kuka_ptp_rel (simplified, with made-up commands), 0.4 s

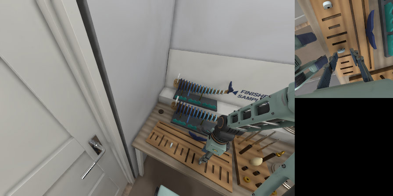R joints 16 16 15 138 -9 27 -78, 348 -7 87, 0 0 -100, 100 -8 0, 50. Torso joints 353. Base. Camera -4 173 699, 69 34 -64, 44 -90 0

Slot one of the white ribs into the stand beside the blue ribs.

PTP_REL {A1 -0.97, A2 0.60, A3 -0.54, A4 2.10, A5 -1.01, A6 -2.70, A7 1.52}
